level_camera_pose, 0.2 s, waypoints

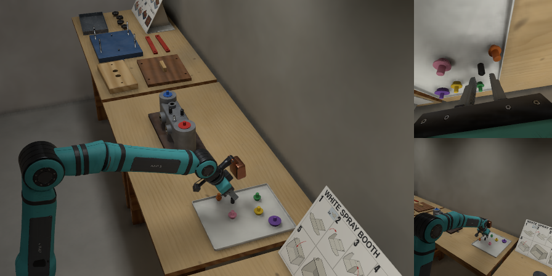R 95 1296 1443, 50 83 23, -41 0 91, 30. Camera 2167, 0 58 81, 100 0 0
R524824611550583523459500591030

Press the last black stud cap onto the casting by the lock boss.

R524828611
